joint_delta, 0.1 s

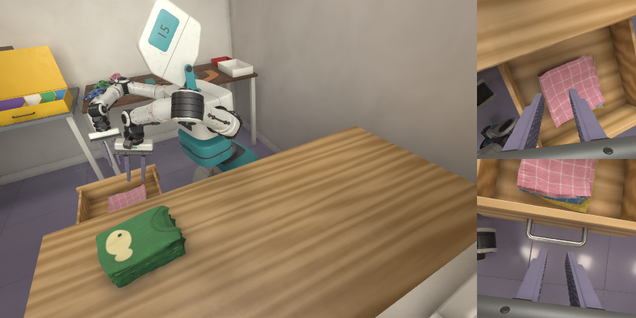R joints 104 62 -102 115 -79 70 -25, 440 -206 797, 12 29 -95, 97 -24 5, 29. L joints 132 26 -117 118 -73 64 148, 416 72 859, 25 -6 -97, 88 -41 26, 41. Torso joints 193. Base. Camera 535 916 1450, -49 -64 -59, -76 64 -6

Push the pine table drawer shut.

R491500496501491491500500 L509529512500523516469503 B500500500
